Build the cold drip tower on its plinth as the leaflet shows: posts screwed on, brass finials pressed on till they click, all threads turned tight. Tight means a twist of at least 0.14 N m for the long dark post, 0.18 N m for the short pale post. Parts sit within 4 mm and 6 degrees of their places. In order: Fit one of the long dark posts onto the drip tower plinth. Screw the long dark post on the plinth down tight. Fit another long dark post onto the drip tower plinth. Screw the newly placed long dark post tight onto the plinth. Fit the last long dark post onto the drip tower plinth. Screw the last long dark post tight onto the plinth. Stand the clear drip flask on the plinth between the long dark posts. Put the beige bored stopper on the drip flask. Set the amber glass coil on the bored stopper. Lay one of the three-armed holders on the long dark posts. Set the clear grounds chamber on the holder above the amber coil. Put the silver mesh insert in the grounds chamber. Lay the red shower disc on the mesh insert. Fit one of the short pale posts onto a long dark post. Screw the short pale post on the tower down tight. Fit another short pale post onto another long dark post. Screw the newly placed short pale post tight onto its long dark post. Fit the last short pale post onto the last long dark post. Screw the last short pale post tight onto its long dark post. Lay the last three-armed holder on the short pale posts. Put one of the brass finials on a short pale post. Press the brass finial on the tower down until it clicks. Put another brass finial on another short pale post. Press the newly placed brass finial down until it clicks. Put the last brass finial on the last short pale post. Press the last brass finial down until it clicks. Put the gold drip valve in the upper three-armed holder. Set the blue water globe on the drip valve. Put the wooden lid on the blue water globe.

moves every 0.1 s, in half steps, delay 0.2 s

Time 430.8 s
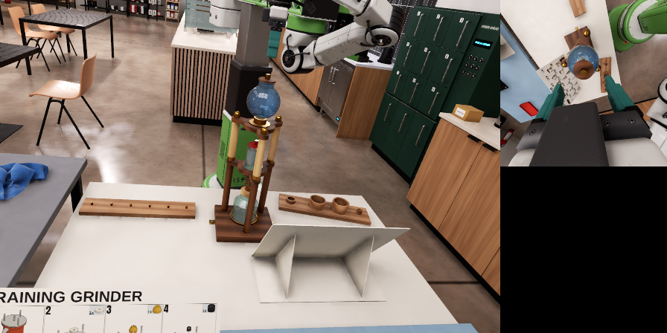C528 R522543515500600501506499600080e600511514

done
